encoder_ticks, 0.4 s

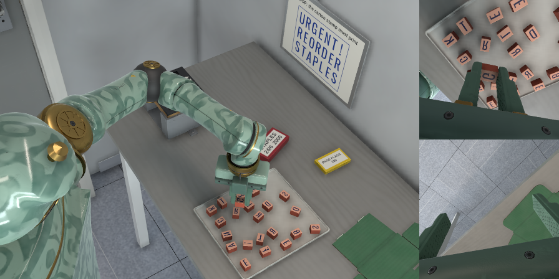R joints 122 48 -101 107 -110 112 -159, 468 -228 262, 0 0 -100, 0 100 0, 110. L joints 57 62 -52 118 114 -120 -11, 426 308 96, 1 -1 -100, 98 -18 1, 21. Torso joints 291. Base. Camera 365 -373 1066, -1 66 -75, 100 2 0
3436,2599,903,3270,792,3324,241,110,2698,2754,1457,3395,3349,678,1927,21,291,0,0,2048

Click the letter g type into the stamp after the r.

3436,2599,903,3270,792,3324,241,110,2680,2990,1510,3413,3433,778,1959,0,291,0,0,2048
